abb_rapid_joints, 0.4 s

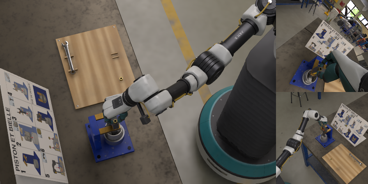R joints 81 3 42 -18 -86 29, 729 -324 231, 0 0 -100, 81 -59 0, 8, tips 15 30 125, 16 61 126, 7 45 70, -10 40 63, -22 40 57. Torso joints 271. Base. Camera 1172 132 1751, -34 -28 -90, -67 74 3
MoveAbsJ [81.3,3.3,42.1,-18.3,-85.8,28.9], vmax, fine, tool0;
g_MoveTo 8.4;
Set_thumb [15.1,29.8,124.7];
Set_index [16.2,61.2,125.5];
Set_middle [6.7,45.1,70.2];
Set_ring [-9.8,40.4,62.9];
Set_little [-21.7,39.7,56.7];
Set_torso [270.9];
Set_base [0.0,0.0,0.0];

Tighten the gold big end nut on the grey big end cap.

g_MoveTo 0.0;
Set_thumb [4.2,37.4,123.8];
Set_index [27.0,53.4,124.7];
Set_middle [6.7,45.0,69.3];
Set_ring [-9.8,40.5,62.2];
Set_little [-21.5,39.7,56.8];
